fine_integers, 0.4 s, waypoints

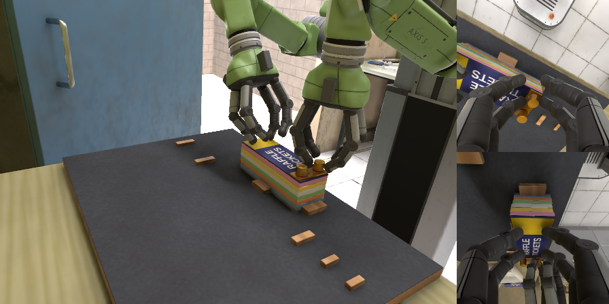R 470 8 999, -3 51 -86, -100 -6 0, 24, tips 18 -20 147, 18 20 147, -18 20 147, -18 -20 147. L 438 118 994, 0 0 -100, -46 89 0, 19, tips 18 17 147, 18 -17 147, -18 -17 147, -18 17 147. Base. Camera 838 465 1235, -48 -76 -43, -86 51 6
46986,801,99874,-19773,18683,5503,2408,1832,-2006,14658,1842,2003,14660,-1843,1954,14653,-1842,-1958,14652,43766,11775,99440,-7445,30464,25,1877,1831,1744,14682,1842,-1734,14665,-1842,-1694,14697,-1842,1721,14684,0,0,0

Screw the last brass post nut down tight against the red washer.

46935,762,99218,-19777,18674,5511,2928,1843,-2093,14755,1842,2404,14800,-1842,1978,14702,-1842,-1981,14701,45084,10824,99318,-20382,23872,26,705,1831,1020,14683,1842,-1126,14667,-1842,-973,14703,-1842,1359,14649,11,3,1
